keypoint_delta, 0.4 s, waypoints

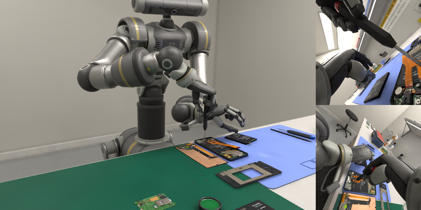R 146 198 738, 10 99 -3, 98 -10 18, 1, tips 14 32 104, 21 47 106, 4 45 104, -8 36 47, -19 35 43. L 259 249 761, 77 56 -30, -47 82 34, 19, tips 13 -24 104, 20 -55 105, 6 -55 105, -8 -34 56, -18 -32 50. Camera 298, 0 23 97, 100 0 0

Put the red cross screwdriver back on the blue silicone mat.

R499500500504499500495500499t499510497i497492497m500495498r500500500l500500500 L500500500498504501502497498t500501500i501500500r500500500l500500500
